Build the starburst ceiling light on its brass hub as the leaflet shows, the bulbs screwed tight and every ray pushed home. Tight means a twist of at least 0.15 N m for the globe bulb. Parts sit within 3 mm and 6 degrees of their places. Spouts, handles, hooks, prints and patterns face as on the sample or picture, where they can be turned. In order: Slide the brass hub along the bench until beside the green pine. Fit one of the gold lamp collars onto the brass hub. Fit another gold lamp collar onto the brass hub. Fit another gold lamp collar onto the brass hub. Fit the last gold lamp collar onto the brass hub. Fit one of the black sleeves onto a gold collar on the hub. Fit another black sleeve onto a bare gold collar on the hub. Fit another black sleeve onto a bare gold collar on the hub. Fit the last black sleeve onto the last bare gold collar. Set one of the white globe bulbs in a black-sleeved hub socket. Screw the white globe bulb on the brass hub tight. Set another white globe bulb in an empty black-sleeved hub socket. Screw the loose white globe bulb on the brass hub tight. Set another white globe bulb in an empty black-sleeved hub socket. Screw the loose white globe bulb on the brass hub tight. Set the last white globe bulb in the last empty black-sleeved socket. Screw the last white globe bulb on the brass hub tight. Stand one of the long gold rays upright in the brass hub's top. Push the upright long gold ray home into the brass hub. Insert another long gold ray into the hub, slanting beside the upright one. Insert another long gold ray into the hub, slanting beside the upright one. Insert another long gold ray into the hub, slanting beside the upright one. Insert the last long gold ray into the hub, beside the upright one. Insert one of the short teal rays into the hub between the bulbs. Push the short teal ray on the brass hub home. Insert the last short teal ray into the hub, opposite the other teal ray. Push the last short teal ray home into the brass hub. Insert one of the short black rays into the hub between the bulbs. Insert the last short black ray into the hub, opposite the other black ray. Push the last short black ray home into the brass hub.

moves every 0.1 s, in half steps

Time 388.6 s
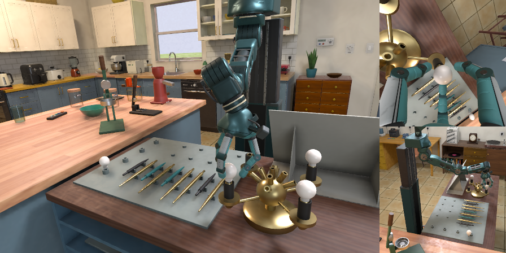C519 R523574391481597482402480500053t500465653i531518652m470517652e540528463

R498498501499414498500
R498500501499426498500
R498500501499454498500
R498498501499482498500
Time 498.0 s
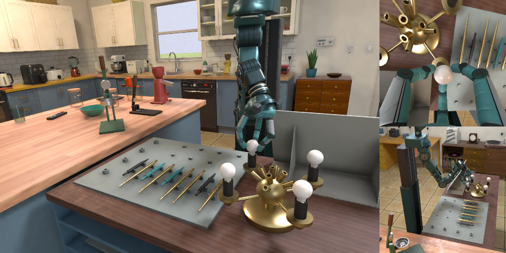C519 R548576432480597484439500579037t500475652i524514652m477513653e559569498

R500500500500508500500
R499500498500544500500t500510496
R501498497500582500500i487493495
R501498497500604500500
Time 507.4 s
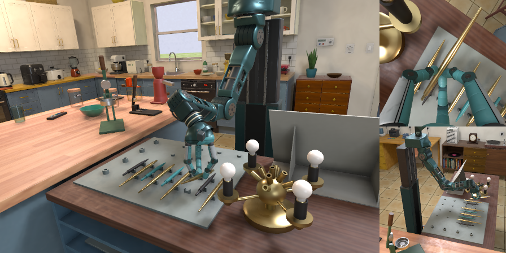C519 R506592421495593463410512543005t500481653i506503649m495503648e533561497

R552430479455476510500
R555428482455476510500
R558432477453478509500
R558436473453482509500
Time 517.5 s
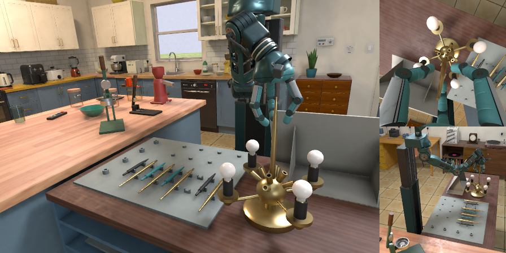C519 R553543400508599491424512563040t500472652i524514652m475514652e548533464

R425456476503506503500
R404484470503510503500
R394504472503510503500
R391520483504510505500
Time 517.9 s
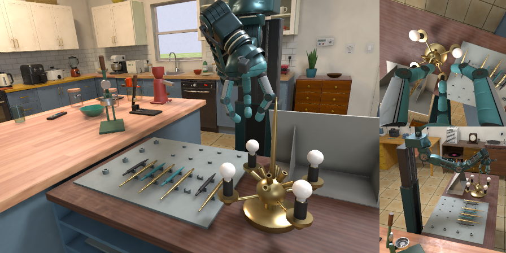C519 R532540394506600494428508568040t500472652i524514652m475514652e538522461

R393524495504512507500
R399532512504514507500
R404536529502516506500
R421540555503520503500
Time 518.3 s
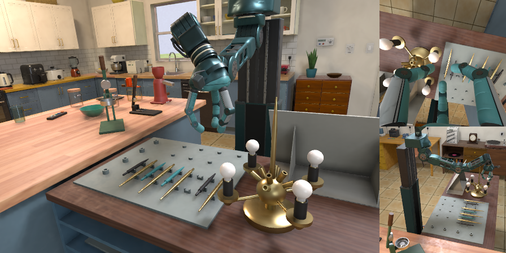C519 R511547398501600497435503576040t500472652i524514652m475514652e529518465

R436540576503524503500
R445544583503524503500
R445548583505524503500
R438552575505522503500
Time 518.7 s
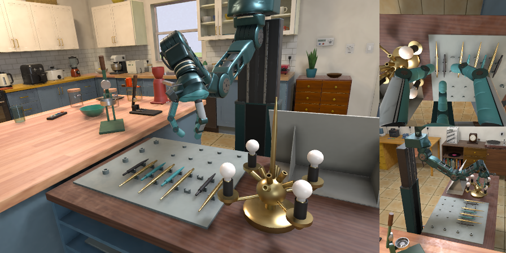C519 R499557416499600499450500586040t500472652i524514652m475514652e524533475

R432554569505522503500
R428554563505520503500
R428554563505520503500
R429554567505520503500
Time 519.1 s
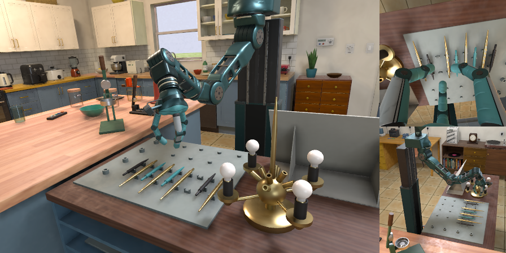C519 R484568430498600503463497593040t500472652i524514652m475514652e519542485

R432554569505522503500
R434554568505522503500
R434556568505520503500
R431558567507520502500
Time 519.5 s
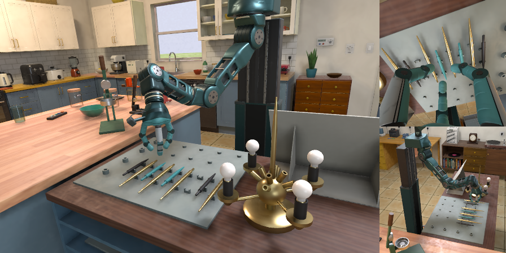C519 R470580444497600507478493597040t500472652i524514652m475514652e515547494

R431558565505520503500
R433556566505520503500
R435558565505520503500
R443560558503518503500
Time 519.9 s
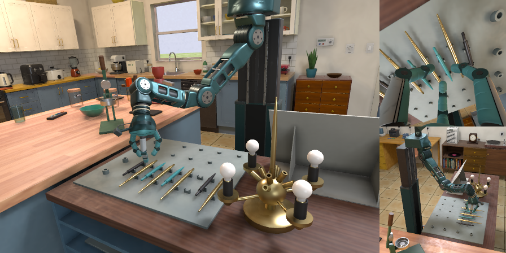C519 R455592458498599511493489599040t500472652i524514652m475514652e511548502

R452562547503514503500
R469556529503508503500
R485546513501504502500
R496526506
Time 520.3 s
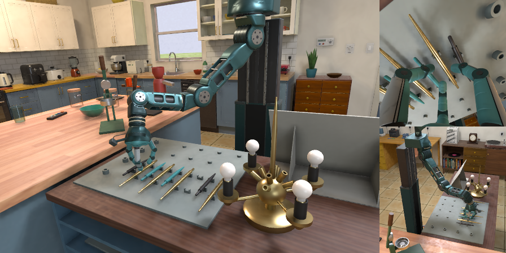C519 R450603464497599512498488599040t500472652i524514652m475514652e509548505

hold
hold
R502500499
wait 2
R499506498t500504500i496498500m504498500
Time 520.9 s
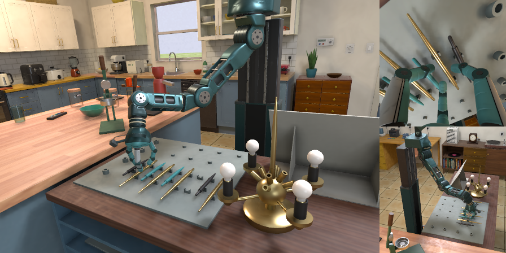C519 R450604464497599512499488599040t500472652i524514652m475514652e509549506

R501514497
R501522497t500503499i496498499m504498499
R501526497t500512495i485491493m515491493
R499522498t500502500i497498499m503498499
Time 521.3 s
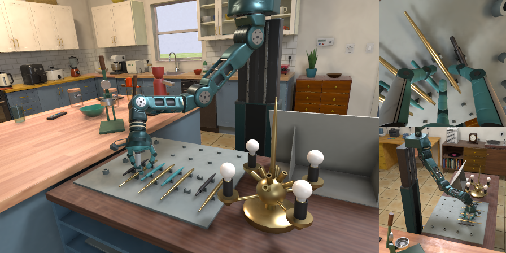C519 R450608463497599512499488599024t500479651i517510650m483510650e509549506

R500516500t500507498i491495496m509495496
R500510500t500494503i508505504m493504504
R502506499500502500500i509505504
Ri510506505m492505504
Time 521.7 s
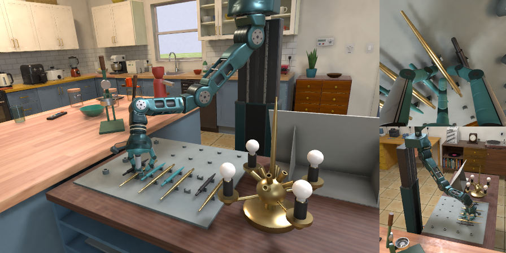C519 R450610463497599512499488599026t500478652i519511652m482510652e509549505

Ri504502502m497502501
Rt500503500i497498500m502499500
Rt500505500i493496499m505497500
Rt500505500
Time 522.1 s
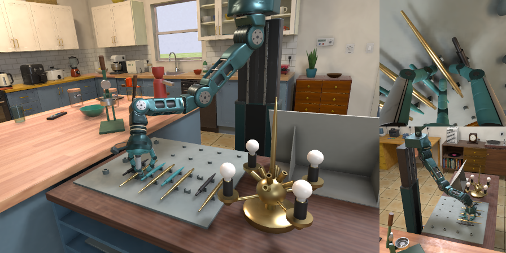C519 R450610463497599512499488599026t500479652i519511653m482511653e509549505

Rt500505500i494497500m505497500
Rt500505500i499499500m505497500
R502500499t500505500m505497500
Rt500506500i500500499m501499500
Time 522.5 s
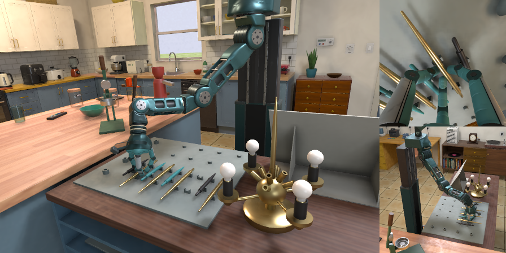C519 R450610463497599512499488599017t500485653i517510654m487508653e510549506

R502500499500498500500t500506499m500500499
R502500499t500506499
R502500499t500507496i489493495m510494495
Rt500518489i472484483m525485483
